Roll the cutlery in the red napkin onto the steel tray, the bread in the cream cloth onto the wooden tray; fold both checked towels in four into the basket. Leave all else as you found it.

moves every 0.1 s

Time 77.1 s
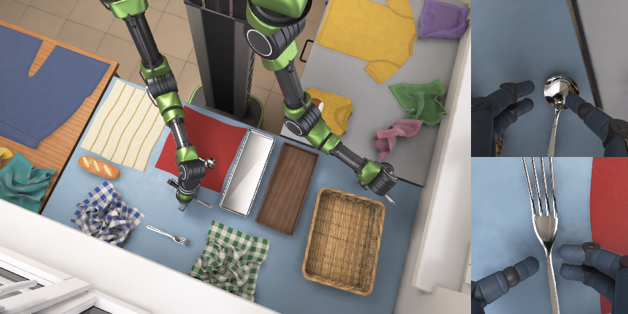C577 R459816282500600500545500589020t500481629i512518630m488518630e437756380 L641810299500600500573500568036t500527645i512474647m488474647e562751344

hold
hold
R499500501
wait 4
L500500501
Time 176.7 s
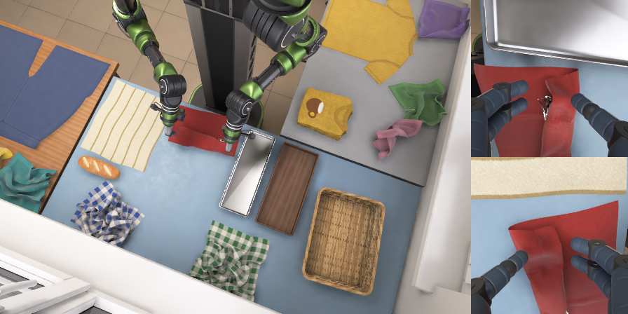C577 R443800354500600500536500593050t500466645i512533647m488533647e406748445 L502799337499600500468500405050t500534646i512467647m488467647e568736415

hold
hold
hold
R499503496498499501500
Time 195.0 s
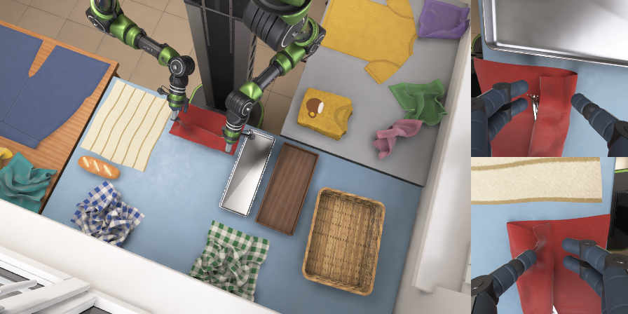C577 R447801367494599484535517592030t500476645i512523647m488523646e385742441 L502799337499600500468500405050t500534646i512467647m488467647e567736415

R497499495 L497500495 B495501500
R496499493 L496500493 B493501500
R496500492 L495499492 B492501500
R495500491 L494499491 B491502500
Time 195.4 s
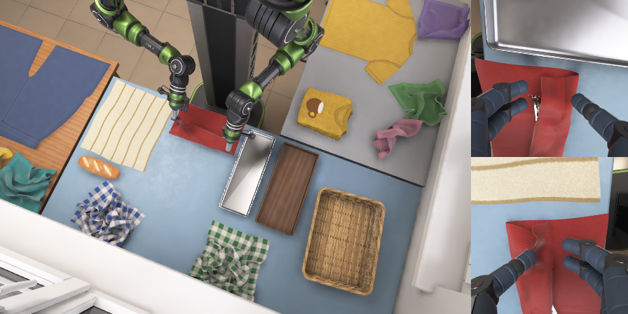C577 R447801367494599484535517592030t500476645i512523647m488523646e389743445 L502799337499600500468500405050t500534646i512467647m488467647e567738417

R494500489 L494499489 B490502500
R493500487 L494500488 B489501500
R492500486 L493500486 B488501500
R491500486 L492500486 B487502500
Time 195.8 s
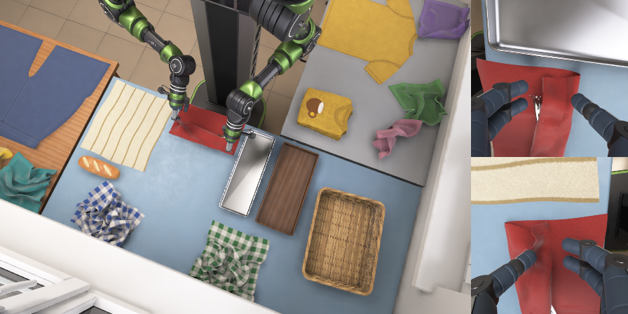C577 R447801368494599484535517592030t500476645i512523647m488523646e395743453 L502799338499600500467500405050t500534646i512467647m488467647e565740419

R491500485 L491500484 B487502500
R491499484 L491500484 B486502500
R491499482 L490499482 B485502500
R490500482 L490499482 B484503500
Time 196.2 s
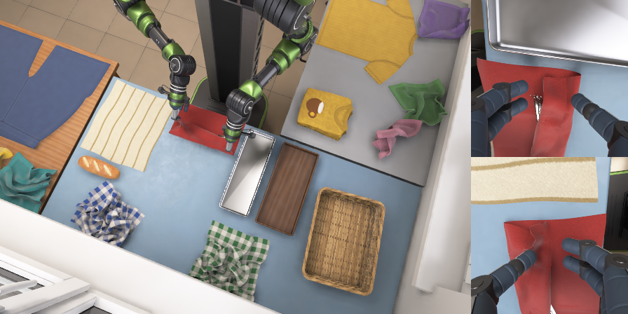C577 R447801368494599484535517592030t500476645i512523647m488523646e404744461 L502799338499600500468500405050t500534646i512467647m488467647e563744421

R490500482 L490499481 B484503500
R489500481 L490500481 B484502500
R489499480 L489500481 B484502501
R488499480 L488500480 B483502501
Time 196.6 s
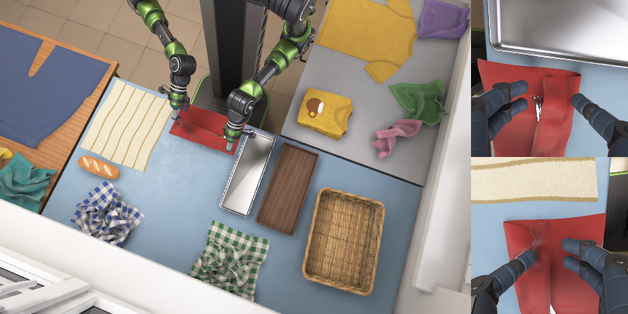C577 R448801368494599484535517592030t500476645i512523647m488523646e414746468 L503799338499600500468500405050t500534646i512467647m488467647e562747422

R488500480 L488500480 B483503500
R489500480 L489499480 B483503500
R489500480 L489499480 B483503500
R489499480 L490500480 B483502500
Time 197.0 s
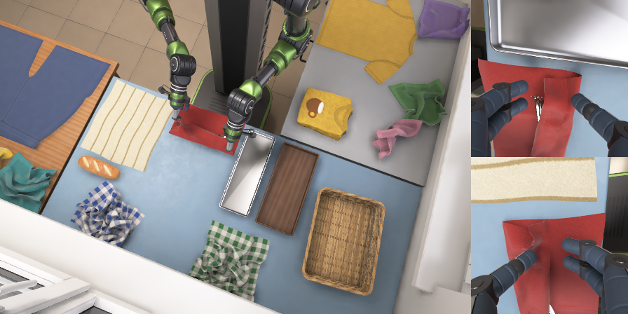C577 R448802368494599484535517592030t500476645i512523647m488523646e424747473 L503799338499600500468500405050t500534646i512467647m488467647e560750423

R488499480 L489500480 B483502500
R488499480 L489500480 B483502500
R488500481 L489499481 B484503500
R490500481 L490499482 B485503500
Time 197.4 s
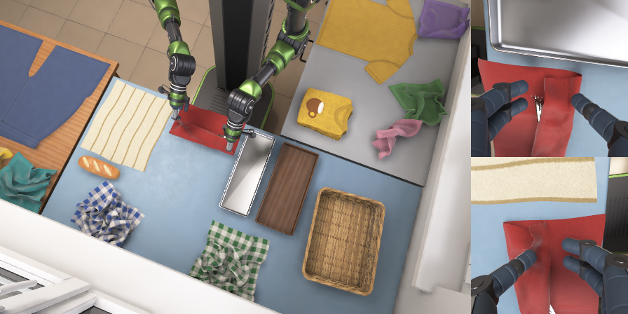C577 R447801368494599484535517592030t500476645i512523647m488523646e433749476 L503799338499600500468500405050t500534646i512467647m488467647e559752424

R490500482 L490499482 B485502500
R491499482 L491500482 B486502500
R490499484 L490499483 B486502500
R491499485 L491500485 B487502500
